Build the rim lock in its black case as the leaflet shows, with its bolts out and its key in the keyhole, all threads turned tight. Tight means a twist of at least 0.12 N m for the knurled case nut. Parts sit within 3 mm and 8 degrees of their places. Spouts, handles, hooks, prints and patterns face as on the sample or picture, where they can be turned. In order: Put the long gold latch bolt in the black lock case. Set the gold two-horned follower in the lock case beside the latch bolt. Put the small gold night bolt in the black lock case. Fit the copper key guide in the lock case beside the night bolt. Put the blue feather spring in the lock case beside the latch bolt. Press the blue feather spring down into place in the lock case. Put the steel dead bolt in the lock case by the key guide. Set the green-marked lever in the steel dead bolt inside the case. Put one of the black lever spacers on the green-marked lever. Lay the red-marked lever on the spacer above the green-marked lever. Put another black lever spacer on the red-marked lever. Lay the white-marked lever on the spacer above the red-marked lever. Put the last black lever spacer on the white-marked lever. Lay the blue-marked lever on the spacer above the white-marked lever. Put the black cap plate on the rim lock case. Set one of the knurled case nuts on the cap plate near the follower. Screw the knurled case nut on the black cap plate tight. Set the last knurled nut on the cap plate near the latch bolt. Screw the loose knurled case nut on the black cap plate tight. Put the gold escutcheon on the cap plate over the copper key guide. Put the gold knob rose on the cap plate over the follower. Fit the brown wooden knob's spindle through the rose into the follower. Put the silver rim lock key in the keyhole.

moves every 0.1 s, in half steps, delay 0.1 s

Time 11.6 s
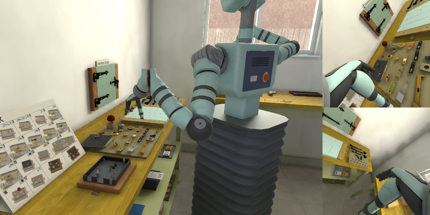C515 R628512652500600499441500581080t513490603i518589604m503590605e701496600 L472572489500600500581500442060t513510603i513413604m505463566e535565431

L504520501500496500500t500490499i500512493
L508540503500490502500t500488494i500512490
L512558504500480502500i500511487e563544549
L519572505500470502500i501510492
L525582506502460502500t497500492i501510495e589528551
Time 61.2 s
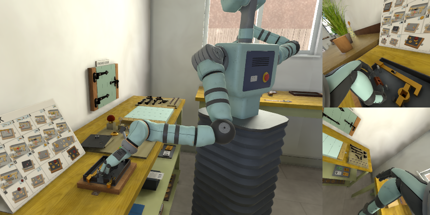C515 R628512652500600499441500581080t513490603i518589604m503590605e701496600 L454610431462589524554501584013t515479591i515445592m505463554e556569435

L498504500510506524500
hold
L498500500501502504500
hold
hold
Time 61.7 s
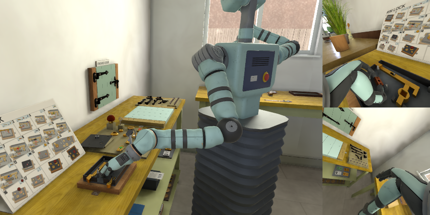C515 R628512652500600499441500581080t513490603i518589604m503590605e701496600 L453611431450581531558504582013t515479591i515445592m505463554e562567435

Lt499496498i501504498m500499499
Lt500499499i500502499m500500499
Lt500501500i500499500m500501500
Lt500502500i500499500m500501501
Lt500503500i500498500m500500501
Lt500503500i500498500
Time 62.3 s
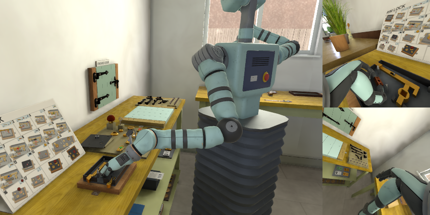C515 R628512652500600499441500581080t513490603i518589604m503590605e701496600 L453611431450581531558504582014t515480591i514443592m505463553e562567435

Lt500503500i500498500
Lt500501500i500498500m500500502
Lt499499500m500500505
Lm500500505
Lm500500505
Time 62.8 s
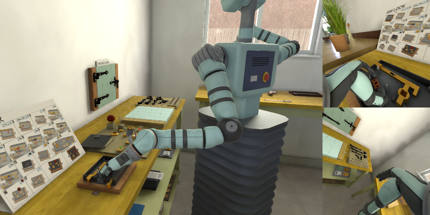C515 R628512652500600499441500581080t513490603i518589604m503590605e701496600 L453611431450581531558504582019t515483591i514440592m505463556e562567435

Lm500500504
hold
L500498502500500498500m500500502
L500498500495498491500
L500498500490498484500
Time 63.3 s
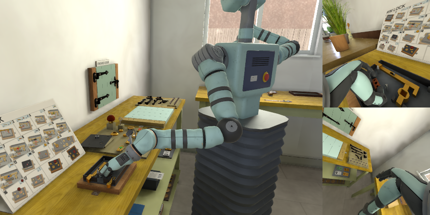C515 R628512652500600499441500581080t513490603i518589604m503590605e701496600 L454611431451581532558503582018t514482591i514440592m505463562e562567435

L500498500490496478500
L500500500488496474500
L498502498488498476500
L500504500489498480500e473498491
L500502500494498489500
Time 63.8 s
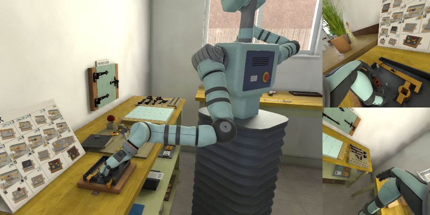C515 R628512652500600499441500581080t513490603i518589604m503590605e701496600 L454612431467592522556501583017t514482591i514440592m505463562e556567434

hold
Li499500500
hold
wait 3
L498500500500500498500
hold
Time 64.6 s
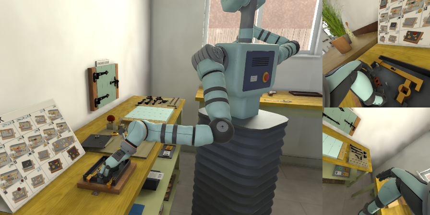C515 R628512652500600499441500581080t513490603i518589604m503590605e701496600 L455612430471594519555500583017t514481591i514440592m505463562e554567433

Lt500500499
Li500499500
hold
Lt501496500i501505500
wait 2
Lt500501500i500501500
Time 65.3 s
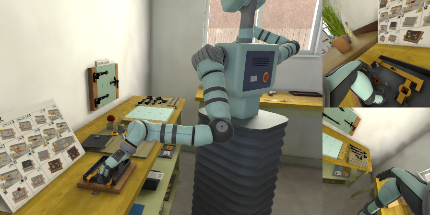C515 R628512652500600499441500581080t513490603i518589604m503590605e701496600 L455612430472594519555500584014t515479590i515443592m505463562e554567433

Lt499498499i500502499m500500499
Lt499496499i500505498m500500497
Lt500494498
Lt501494499i501506498m500500497
Lt501496499i501505499m500500497
Lt500498499i500503499
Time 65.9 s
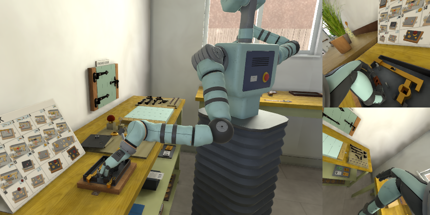C515 R628512652500600499441500581080t513490603i518589604m503590605e701496600 L455612430472594519555500583013t514479590i514444591m505463560e554567433

Lt500498499m500500497
L498494500500498502500
L500486500500494502500m500500499
L504484501500484502500
L512488500501468506500
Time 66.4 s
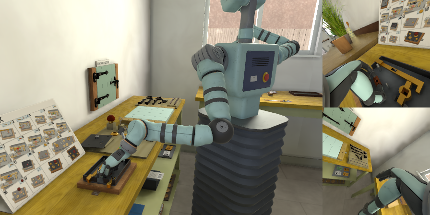C515 R628512652500600499441500581080t513490603i518589604m503590605e701496600 L455611430471594518553500585013t515478590i514443592m505463556e554568433

L516494501501462508500e508532546
L516500501499466506500t500497499i501504499e506518527
L512502500499476504500t500498499e502506511
hold
hold
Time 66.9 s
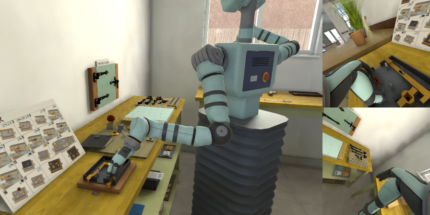C515 R628512652500600499441500581080t513490603i518589604m503590605e701496600 L458610430462592509527502596013t515478590i515443592m505463556e556573441

hold
hold
L500498500500498500500e499498496
L500500500500496500500e497496491
Le496494489
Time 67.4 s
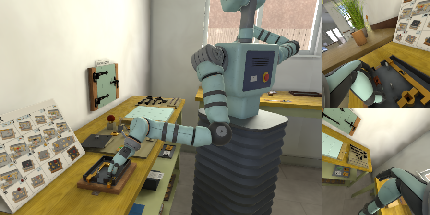C515 R628512652500600499441500581080t513490603i518589604m503590605e701496600 L458610430461592508526502597013t515478590i515443592m505463556e556573441

L498502500500498500500e498492488
L500504498
L500504498
L498506500
L498506500
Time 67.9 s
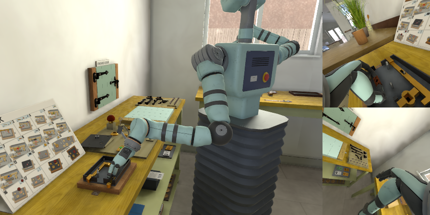C515 R628512652500600499441500581080t513490603i518589604m503590605e701496600 L458611430461592508524502597013t515478590i515444592m505463556e555572439

Lt499497499i500505498
Lt500496499m500499499
Li501506498m500499498
Lt500495498
Lt500494498i501507498
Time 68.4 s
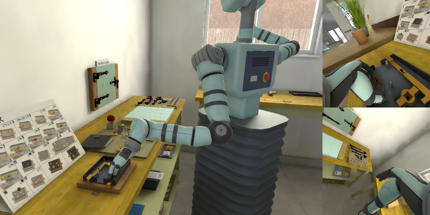C515 R628512652500600499441500581080t513490603i518589604m503590605e701496600 L459612430461592507524502597013t514478591i514444592m505463554e555572439

Lm500500499
Lt500497499i500503499
Lt500501500i500500499m500500501
Li500499500m500500501
Lt500502500i500498500
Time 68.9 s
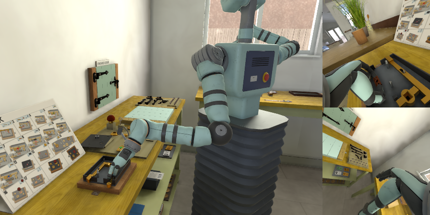C515 R628512652500600499441500581080t513490603i518589604m503590605e701496600 L458612430461592508524502597013t514479591i514443592m505462553e555572439

Lt500503500i500498500
Li500498500
hold
hold
Lt500499500
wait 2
L499484504
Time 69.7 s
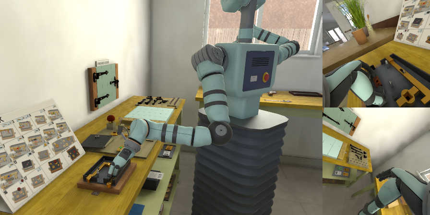C515 R628512652500600499441500581080t513490603i518589604m503590605e701496600 L458612430461592508524502597018t514482591i514441592m505463553e555572439

L504468513500502498500
L514460539499504496500m500500503e505502505
L521456566497506493500m500501506e504500501
L528462586497508491500m500501506e500500500
L532472597495510491500m500500505e498508512
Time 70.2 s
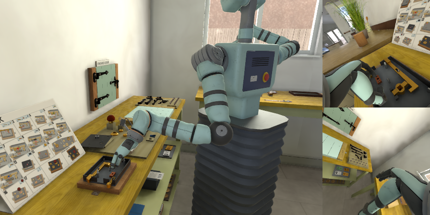C515 R628512652500600500441500581080t513490603i518589604m503590605e701496600 L461604438464593508527503596017t514481591i514440592m505463556e556572439

L534480601496512489500m500500503e492516523
L533484603496514487500m500500502e486522532
L533488605494516487500e489530553
L533490605494516487500m500500501e494536572
L533492605494514487500e494536582
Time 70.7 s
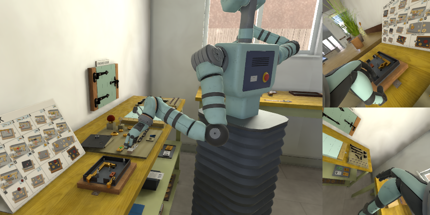C515 R628512652500600499441500581080t513490603i518589604m503590605e701496600 L472599465474596506539505592016t514481591i514440592m505463562e554577447

L533496603492514487500e496530584
L533498603492516487500e500524585
L533500603492516487500e502518585
L534502601492514488500e499514577
L536504601494514489500e493508566
